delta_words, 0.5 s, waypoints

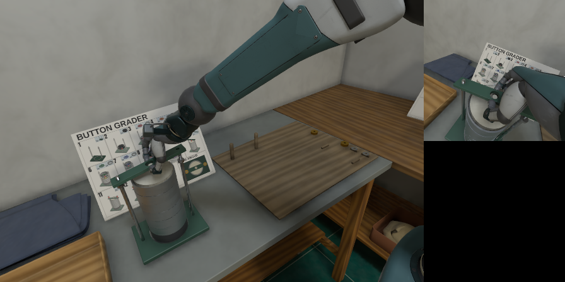R -198 346 475, -40 90 -18, -52 -5 86, 14, tips 16 26 107, 17 66 108, 6 45 62. Base. Camera 586, -6 51 86, 99 11 0

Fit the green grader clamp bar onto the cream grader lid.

R right 1 down 13 tipaway 0 close 14t500505498i501492497m500500500 B500500500
